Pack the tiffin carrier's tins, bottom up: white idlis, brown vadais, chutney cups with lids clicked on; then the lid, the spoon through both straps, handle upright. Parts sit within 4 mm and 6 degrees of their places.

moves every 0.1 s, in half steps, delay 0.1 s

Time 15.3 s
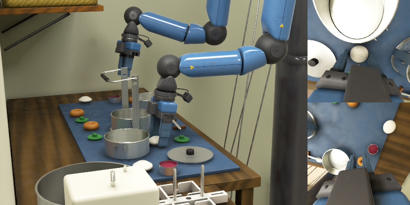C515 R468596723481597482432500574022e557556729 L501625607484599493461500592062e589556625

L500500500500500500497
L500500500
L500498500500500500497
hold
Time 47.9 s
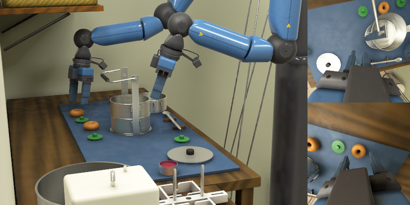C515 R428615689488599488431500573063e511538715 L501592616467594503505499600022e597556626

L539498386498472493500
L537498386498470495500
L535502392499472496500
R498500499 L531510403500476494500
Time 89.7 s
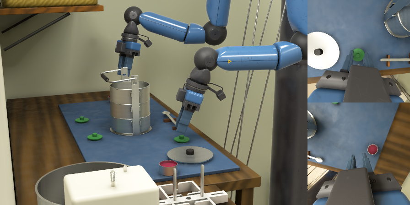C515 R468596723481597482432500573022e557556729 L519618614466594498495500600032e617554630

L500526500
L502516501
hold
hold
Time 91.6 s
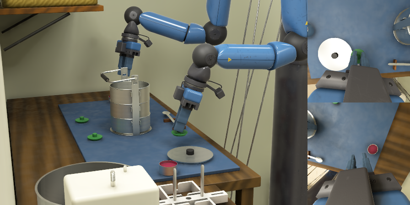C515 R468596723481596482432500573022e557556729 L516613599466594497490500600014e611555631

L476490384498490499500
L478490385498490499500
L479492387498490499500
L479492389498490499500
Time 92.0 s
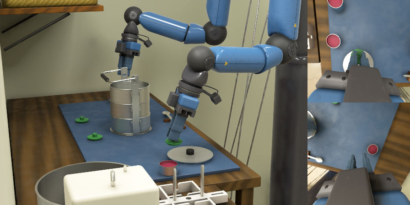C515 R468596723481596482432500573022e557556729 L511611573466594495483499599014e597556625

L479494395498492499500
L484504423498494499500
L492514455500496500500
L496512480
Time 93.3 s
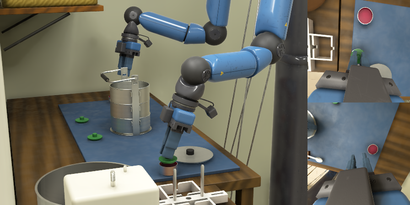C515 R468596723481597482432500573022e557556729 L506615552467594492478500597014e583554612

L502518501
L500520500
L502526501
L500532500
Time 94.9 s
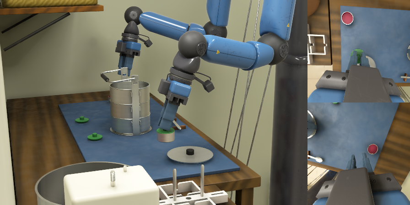C515 R468596723481596482432500573022e557556729 L505599570466594494484501599014e588556620

L487454601502512501500
L486454603502512501500
L487456606502514501500
L486458607502514501500
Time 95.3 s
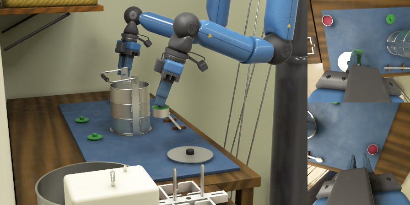C515 R468596723481597482432500573022e557556729 L502588592466594497494501600014e592556624

L484462609504514499500
L484466609504514499500
L482470608504514499500
L476472608506516500500
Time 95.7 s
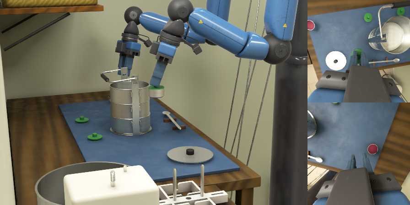C515 R468596723481597482432500573022e557556729 L499580616466594501504500600014e591556625

L468474605504516499500
L452482583500516500500
L440492558497516501500
L448508529497512501500
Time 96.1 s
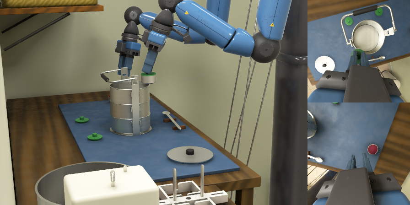C515 R468596723481597482432500573022e557556729 L491575637467594507516498599014e582555627

L465518505497506501500
L484514497
L497504497
hold
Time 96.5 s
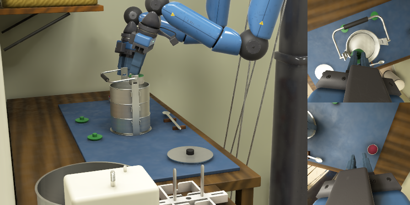C515 R468596723481597482432500573022e557556729 L483577641467594507521500598014e576554629

hold
hold
hold
L499500502
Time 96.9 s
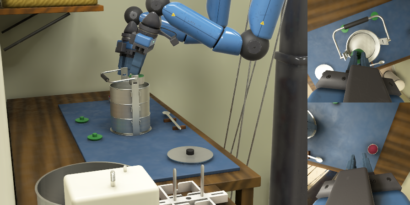C515 R468596723481596482432500573022e557556729 L483577641467594507521500598014e576554629

hold
hold
L500498500
hold
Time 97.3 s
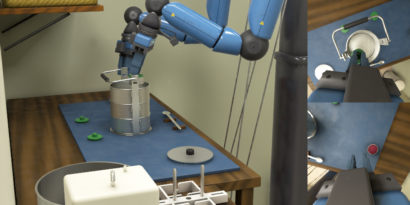C515 R468596723481597482432500573022e557556729 L483577641467594507521500598014e576554629

hold
hold
L502516501
L504534499
L503546499501500503500
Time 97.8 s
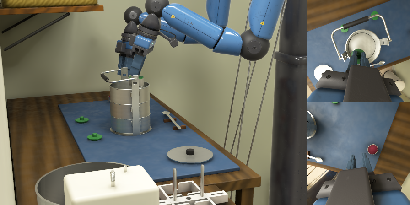C515 R468596723481597482432500573022e557556729 L483580641467594507521500598014e576554629

L503548499
L502540501
L500526500500500500510
L500512500500500500507
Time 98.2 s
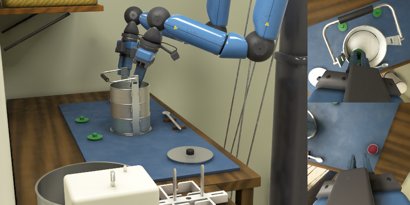C515 R468596723481596482432500573022e557556729 L483589641466594507521500598014e580555628

hold
hold
hold
hold
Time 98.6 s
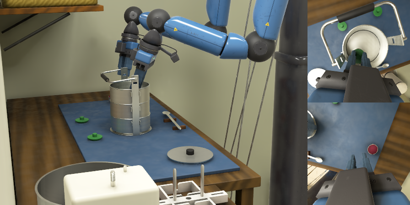C515 R468596723481596482432500573022e557556729 L483590641466594507521500598021e580555628

L500500500
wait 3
R492504487500500500510 L500480500
R479508468499500502500 L504460499
R464514445 L520462498499496497500
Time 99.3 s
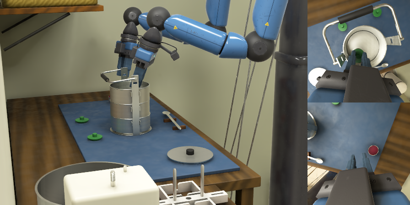C515 R467597721481596482432500573022e557556729 L483587641466594507521500598021e580555628

R451520426497500501500 L537474491499492496500
R445524414497500503500 L558492467501488496500
R441526408496500505500 L569506439501482496500
R441526406 L563514409499476496500
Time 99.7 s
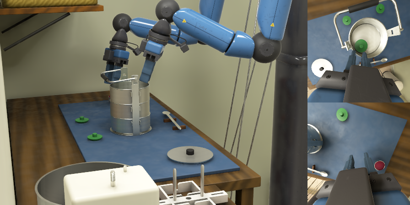C515 R456602704479596480432500573032e548555727 L493583636468595505514499599021e585555627

R441526406497500503500 L547516387499474496500
R439526407496500505500 L538516378499476496500
R438528409 L534518376499474496500
R441530414497500503500 L536520377498474495500
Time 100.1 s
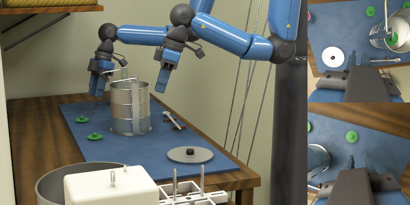C515 R442608683477595479432500573032e534551720 L504586611470595500495499600021e595556626

R448530423497500503500 L538520376498474495500
R467530448 L539520380499474496500
R485528476 L535522392499476496500
R496518492 L524526424499484497500
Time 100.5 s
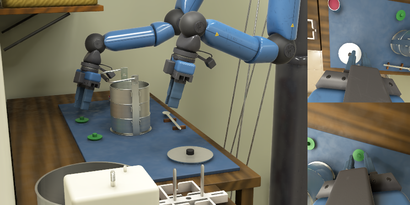C515 R433615669476594478432500573032e521544712 L512591585474596494475499597021e596556625

R498506499499500502500 L512528458498492499500
L505520480498496499500
hold
hold
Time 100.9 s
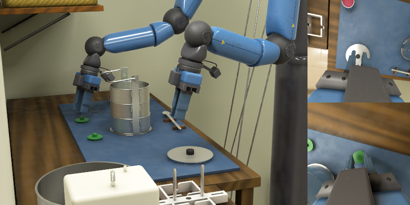C515 R433617669475594477432499573032e520543711 L515596576475597493469500595021e594556624

hold
R503510499498500499500
R505522498
R503526499
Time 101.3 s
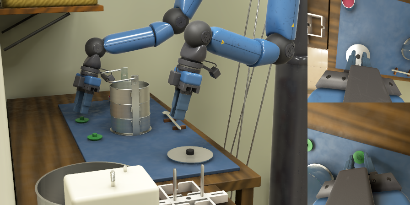C515 R433618668475594477432500573032e519543711 L515596576475597492469500595021e594556624

R500524500
R502516501
hold
hold
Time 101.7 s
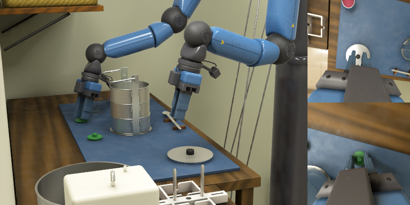C515 R433623668475594476432500573032e518542710 L515596576475597492469500595021e594556624

R500498500500500500468
hold
hold
hold
hold
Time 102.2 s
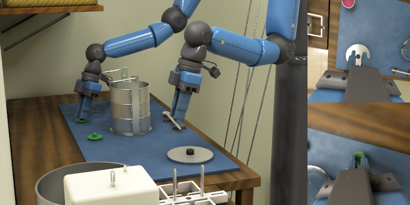C515 R433623668475594476432500573014e518542710 L515596576475597492469500595021e594556624

hold
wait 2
R499482502
R502462505
R511458525
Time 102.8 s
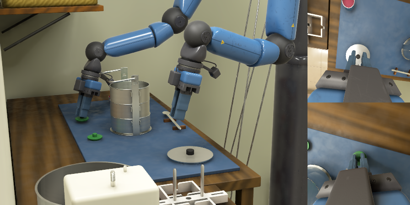C515 R433620669475594476432500573014e519542711 L515596576475597492469500595021e594556624

R517464548
R527476575
R533486594
R537490602
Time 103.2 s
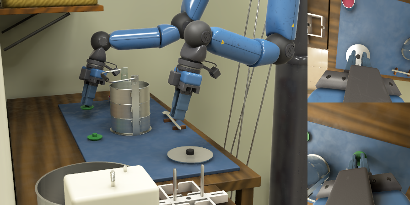C515 R438613681475594476432500573014e527547717 L515596576475597492469500595021e594556624

R537490602
R537492602
R537494602
R537494602
